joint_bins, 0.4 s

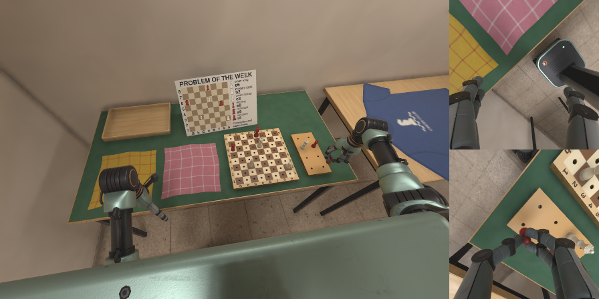R joints 14 42 61 45 -80 -65, 455 -565 105, 5 5 -100, 70 71 7, 3, tips 0 -10 145, 12 11 146, -12 8 146. L joints -11 -2 121 -2 -111 43, 345 231 158, 0 0 -100, -72 -70 0, 126, tips 0 75 145, 12 -74 147, -12 -74 147. Torso joints 861. Base. Head -9 57. Camera 122 -12 829, 53 -8 -84, -15 -99 0

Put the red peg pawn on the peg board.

134 126 169 123 93 147 0 128 131 126 128 124 126 128 126 127 129 129 127 129 128 128 255 128 128 128 128 128 128 128 128 128 128 128 128 128 128 128
